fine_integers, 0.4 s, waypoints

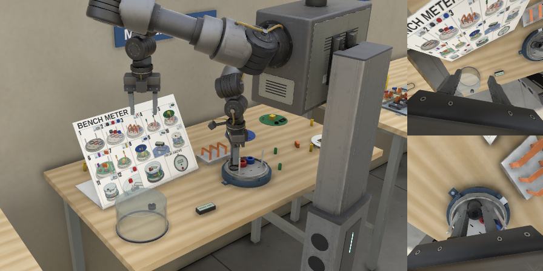R 298 29 70, -1 0 -100, 78 -63 -1, 30. L 431 340 318, 0 1 -100, -71 -71 0, 60. Base. Camera -636 1223 893, 61 -67 -43, -73 -68 1
29790,2942,7049,-28306,-13480,174,3024,43107,34013,31773,-28980,12018,56,6000,0,0,0

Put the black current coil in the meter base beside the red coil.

29790,2942,6849,-28341,-13463,135,28,43018,33958,31799,-28940,12040,34,6000,30,0,-5
